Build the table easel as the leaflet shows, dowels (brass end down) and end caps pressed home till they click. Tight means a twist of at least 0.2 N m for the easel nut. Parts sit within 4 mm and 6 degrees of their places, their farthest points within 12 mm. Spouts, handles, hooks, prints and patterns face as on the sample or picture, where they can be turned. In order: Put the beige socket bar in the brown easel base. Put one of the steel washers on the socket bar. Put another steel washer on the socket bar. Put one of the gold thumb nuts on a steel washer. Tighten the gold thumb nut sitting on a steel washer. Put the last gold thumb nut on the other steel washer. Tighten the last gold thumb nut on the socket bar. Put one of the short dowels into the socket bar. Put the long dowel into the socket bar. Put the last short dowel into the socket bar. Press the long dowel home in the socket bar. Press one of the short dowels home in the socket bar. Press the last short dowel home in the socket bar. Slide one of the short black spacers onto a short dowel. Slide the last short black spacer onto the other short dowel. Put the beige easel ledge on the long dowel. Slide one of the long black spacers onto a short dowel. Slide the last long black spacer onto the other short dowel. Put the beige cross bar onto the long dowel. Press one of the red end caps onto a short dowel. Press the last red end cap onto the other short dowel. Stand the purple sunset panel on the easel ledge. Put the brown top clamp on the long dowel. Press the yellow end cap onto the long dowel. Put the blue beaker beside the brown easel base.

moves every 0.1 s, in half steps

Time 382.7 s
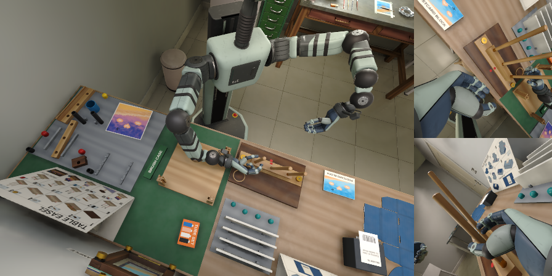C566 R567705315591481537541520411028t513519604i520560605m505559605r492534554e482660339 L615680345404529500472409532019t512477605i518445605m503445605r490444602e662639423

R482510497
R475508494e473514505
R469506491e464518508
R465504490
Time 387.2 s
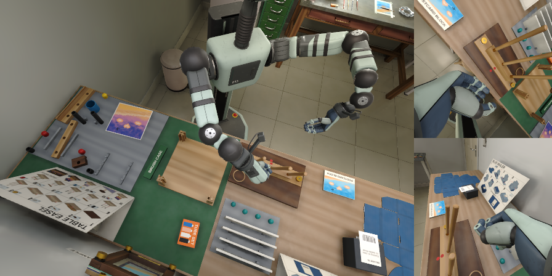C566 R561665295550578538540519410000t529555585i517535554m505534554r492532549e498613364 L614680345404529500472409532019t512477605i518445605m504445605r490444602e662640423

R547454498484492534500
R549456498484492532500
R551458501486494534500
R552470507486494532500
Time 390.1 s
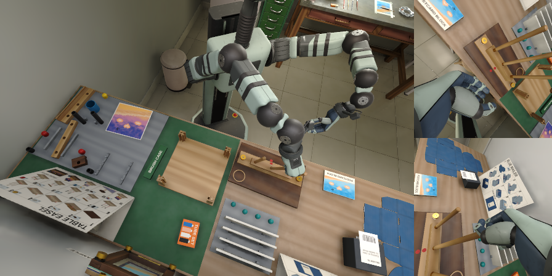C566 R581665298509597524540518410000t529555585i517535554m505534554r492532549e527615371 L615680345404529500473409532019t512477605i518445605m503445605r490444602e662640423

R497510506
R497510506
R499510506
R499510504
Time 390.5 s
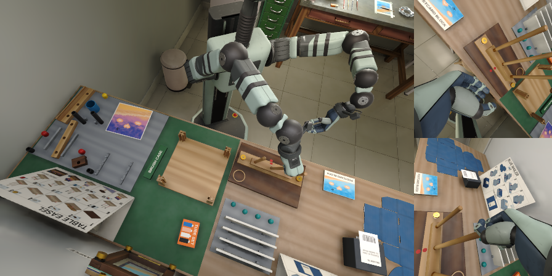C566 R582667298510597523540518410000t529555585i517535554m505534553r492532549e528615372 L615680345404529500473409532019t512477605i518445605m503445605r490444602e662640423

R497512504
R496498501
hold
Rm500500501
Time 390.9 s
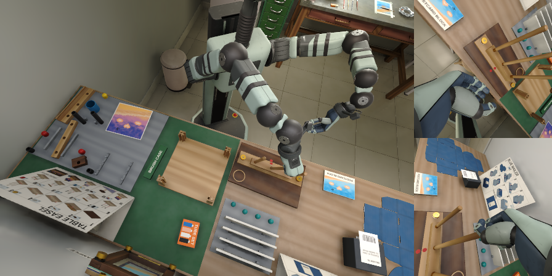C566 R581667298509597524540518410000t529555585i517535554m505534553r492532549e528615372 L615680345404529500473409532019t512477605i518445605m503445605r490444602e662640423

hold
hold
hold
R497500504
R499500506
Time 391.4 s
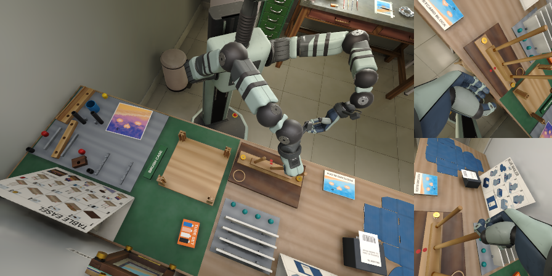C566 R581667298509597524540518410000t529555585i517535554m505534554r492532549e528615372 L615680345404529500473409532019t512477605i518445605m503445605r490444602e662640423

R501500508
R502500511502500500500
R502500513
R500504510
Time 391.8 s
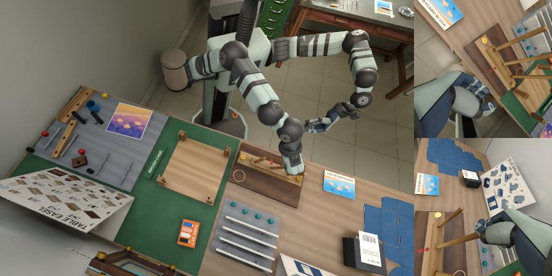C566 R582666300509597524540519410000t529555585i517535554m505534554r492532549e528614373 L615680345404529500473409532019t512477605i518445605m503445605r490444602e662640423

R501508508
R501512508
R501516508m500501501
R499520506
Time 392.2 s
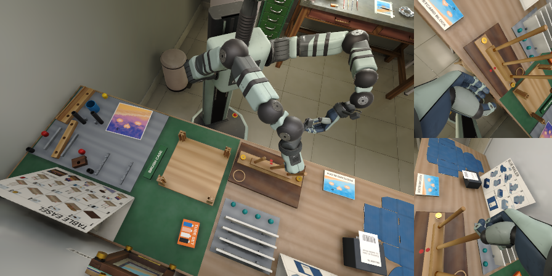C566 R582666301510597523540518410000t529555585i517535554m505534552r492532549e529614374 L615680345404529500473409532019t512477605i518445605m503445605r490444602e662640423

R501524506
R501520506
R501524508m500500502
R500528510m500500503
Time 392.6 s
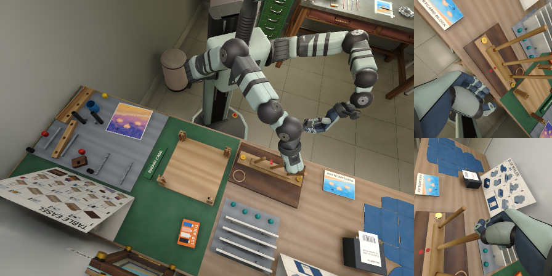C566 R582668301510597523540517410000t529555585i517535552m505534552r492532549e529614374 L615680345404529500472409532019t512477605i518445605m503445605r490444602e662640423

R500532510
R502534513
R502536513i500500502m500500504
R502540513
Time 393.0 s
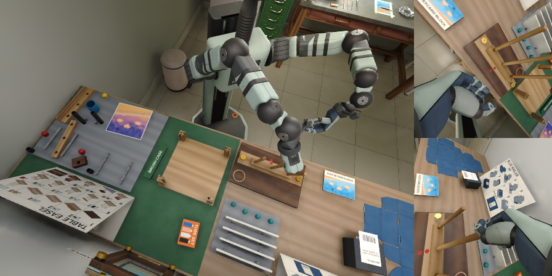C566 R582668301511597522539516409000t529555585i517536552m504534552r492532549e529614374 L614680345404529500472409532019t512477605i518445605m503445605r490444602e662640423

R498500502502500500500i500499503
Rm500500505
R500502502502500500500
Ri500501500
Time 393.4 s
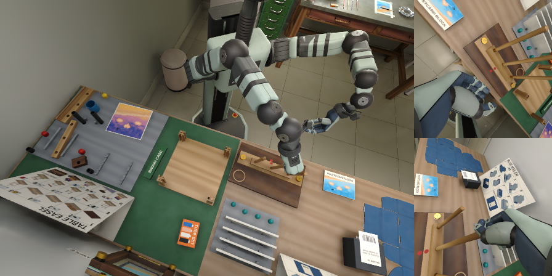C566 R582668300511597523539517410000t529555585i517535554m504534555r492532549e528614374 L615680345404529500473409532019t512477605i518445605m503445605r490444602e662640423

Ri500500499m500499502
hold
R501500508502498502500
R501496506
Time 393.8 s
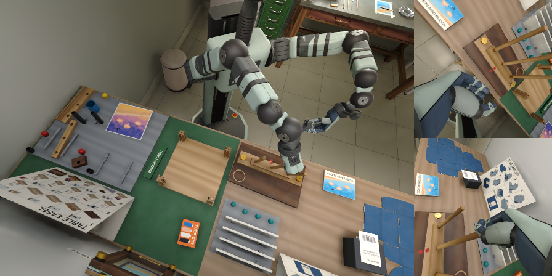C566 R582667300510597524539518410000t529555586i517535553m504534556r492532549e528614374 L615680345404529500472409532019t512477605i518445605m503445605r490444602e662640423

R499488504502498500500
R500474500m500500499
R496460497500498502500m500500497
R495450495
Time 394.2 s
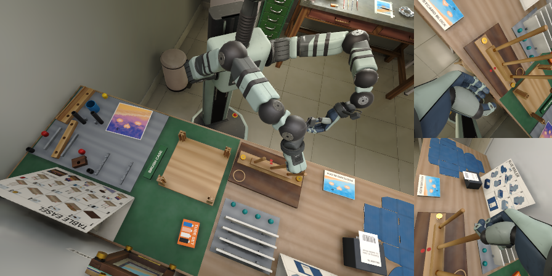C566 R583664300509596525540519410000t529555586i517535553m504534556r492532549e527614372 L615680345404529499473409532019t512477605i518445605m503445605r490444602e662640423

R497446495
R497444495
R496448497
R496460501
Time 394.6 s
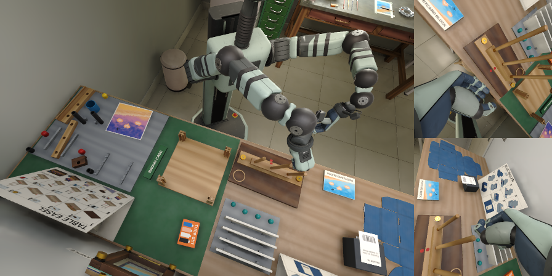C566 R582651299508597525540519411000t529555586i517535553m504534554r492532549e525616368 L615680345404529500473409532019t512477605i518445605m503445605r490444602e662640423

R495476503
hold
hold
R498500502
hold
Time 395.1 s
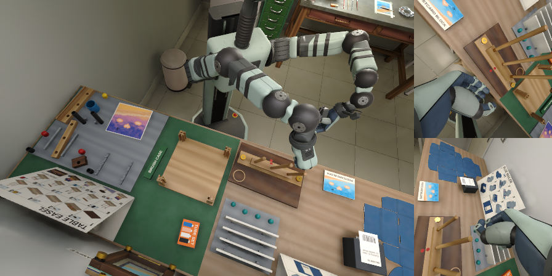C566 R582648299508596525540519411000t529555586i517535553m504534554r492532549e524616367 L615680345404529500473409532019t512477605i518445605m503445605r490444602e662640423

hold
hold
hold
R495500503
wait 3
B501502502
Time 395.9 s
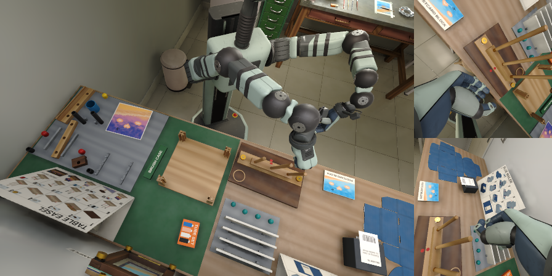C566 R582648299508597525540519411000t529555586i517535553m504534554r492532549e524616368 L615680345404529500473409532019t512477605i518445605m504445605r490444602e662640423

B506510508
B512522517
B518535526
B523545534
